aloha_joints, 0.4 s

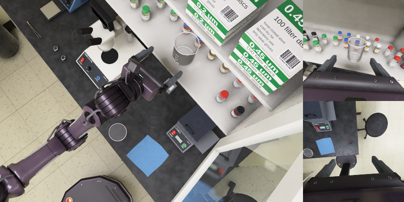R joints 128 33 -129 90 -74 32 140, 540 -226 366, 0 0 -100, 0 -100 0, 110. L joints 62 7 -12 94 -3 -89 21, 709 191 646, 92 9 -39, 12 -99 4, 102. Torso joints 945. Camera 489 -17 1400, 16 18 -97, 77 -64 0
[1.078, 0.115, -0.218, 1.647, -0.050, -1.550, 0.361, 0.93, 2.241, 0.569, -2.259, 1.563, -1.289, 0.550, 2.450, 1.00, 0.945]

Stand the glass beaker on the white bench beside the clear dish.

[1.123, 0.092, -0.230, 1.581, -0.066, -1.605, 0.343, 0.93, 2.241, 0.569, -2.258, 1.563, -1.289, 0.550, 2.450, 1.00, 0.945]
